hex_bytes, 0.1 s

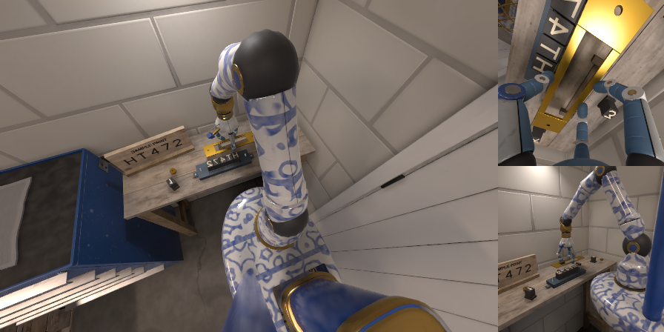R -89 603 469, 0 100 0, -38 0 92, 58, tips 0 -52 147, 23 17 144, -25 18 145. Base. Camera 687, 0 88 48, 100 0 0

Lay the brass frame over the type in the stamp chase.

89A76980780580381CB2D800800800800800800800800800800800800
